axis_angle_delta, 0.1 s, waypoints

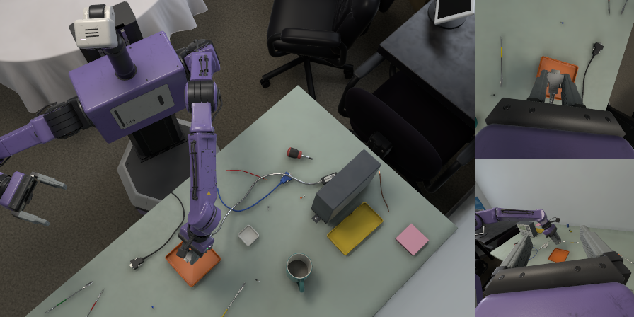R 397 -324 413, 70 71 -7, 71 -70 2, 94. L 624 -71 147, 17 -42 -89, -93 -37 0, 30. Base. Camera 972 -7 1632, -35 13 -93, 45 89 -5

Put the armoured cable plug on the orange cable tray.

right position: 0.0 0.0 0.0
left position: -1.0 -1.2 -6.2; rotation: -0.62 -0.72 0.32 0.9; gripper: 0.0
base: 0.0 0.0 0.0
